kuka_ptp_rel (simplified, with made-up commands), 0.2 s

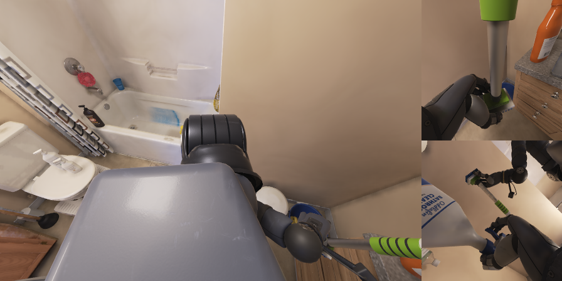R joints -21 53 4 130 -53 27 15, 452 -194 1133, 95 31 0, -31 95 0, 57, tips 16 11 124, 24 83 125, 8 83 125, -10 43 56, -22 42 51. L joints -3 11 -42 129 -30 -93 89, 413 76 957, 32 -32 -89, -71 -70 0, 48, tips 16 -15 124, 21 -78 126, 3 -77 125, -13 -77 121, -28 -89 109. Torso joints 815. Base. Head 86 52. Camera 61 73 1519, 4 62 -79, 100 -7 0

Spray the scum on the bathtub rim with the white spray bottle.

R: PTP_REL {A1 1.05, A2 0.53, A3 -0.67, A4 -0.81, A5 0.05, A6 -0.02, A7 0.58}
R: GRIP(42.2)
L: PTP_REL {A1 0.50, A2 -0.29, A3 0.23, A4 -0.74, A5 0.40, A6 0.05, A7 -0.14}
L: GRIP(33.7)
SET_base({forward 0.1, left 0.0, turn_left 1.70})
